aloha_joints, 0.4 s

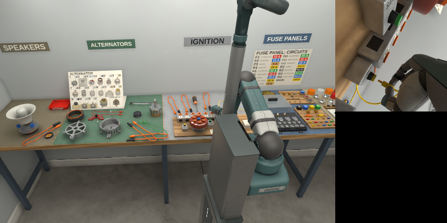R joints -89 61 104 -61 -76, 95 667 952, 59 74 -33, -77 64 4, 0, tips 19 38 106, 18 57 107, 7 45 63. Torso joints 745. Base. Camera -417 -630 1895, 8 81 -58, 99 -12 -2
[-1.562, 1.057, 1.812, -1.058, -1.334, 0.00, 0.019, 0.038, 0.106, 0.018, 0.057, 0.107, 0.007, 0.045, 0.063, 0.745, 0.000, 0.000, 0.000]

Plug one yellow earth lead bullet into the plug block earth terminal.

[-1.562, 1.070, 1.805, -1.064, -1.334, 0.00, 0.019, 0.045, 0.102, 0.020, 0.049, 0.103, 0.007, 0.045, 0.063, 0.745, 0.000, 0.000, 0.000]
